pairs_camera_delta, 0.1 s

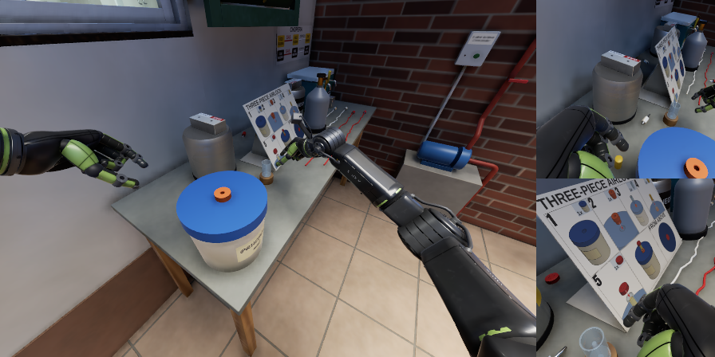R 47 -74 700, -66 47 59, 26 -59 76, 35, tips 15 13 124, 15 81 125, 6 43 74, -10 40 66, -21 39 59. L -244 -12 360, 65 49 58, 23 60 -77, 29, tips 15 -17 124, 15 -78 126, 6 -44 74, -10 -40 66, -22 -39 59. Base. Head -5 38. Camera 509, 0 -78 -62

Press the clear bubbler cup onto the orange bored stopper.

R: position x=-15 y=-3 z=+22 rotation rx=-0.1 ry=+0.8 rz=-0.1 grip=+1 thumb thumb_x=+0 thumb_y=+0 thumb_z=+0 index index_x=+0 index_y=+0 index_z=+0 middle middle_x=+0 middle_y=+0 middle_z=+1 ring ring_x=+0 ring_y=+0 ring_z=+0 little little_x=+0 little_y=+0 little_z=+0 | L: position x=+0 y=+0 z=+0 rotation rx=+0.0 ry=+0.0 rz=+0.1 grip=-1 thumb thumb_x=+0 thumb_y=+0 thumb_z=+0 middle middle_x=+0 middle_y=+0 middle_z=+0 ring ring_x=+0 ring_y=+0 ring_z=+0 little little_x=+1 little_y=+0 little_z=+0 | base forward=+0 left=+0 turn_left=+0.0
